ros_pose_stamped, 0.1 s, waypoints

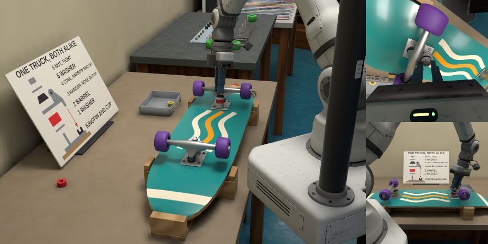R 562 60 956, -19 17 -97, -96 15 22, 18. Base. Camera -651 718 1489, 83 -36 -43, -41 -91 -3
pose: {position: {x: 0.5619, y: 0.0602, z: 0.9561}, orientation: {x: 0.639, y: -0.759, z: -0.128, w: 0.019}}
gripper: {position: 0.0179}
base: {forward: 0.0000, left: 0.0000, turn_left: 0.000}

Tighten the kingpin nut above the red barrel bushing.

pose: {position: {x: 0.5618, y: 0.0605, z: 0.9624}, orientation: {x: 0.722, y: -0.680, z: -0.129, w: 0.004}}
gripper: {position: 0.0180}
base: {forward: 0.0007, left: 0.0000, turn_left: 0.000}
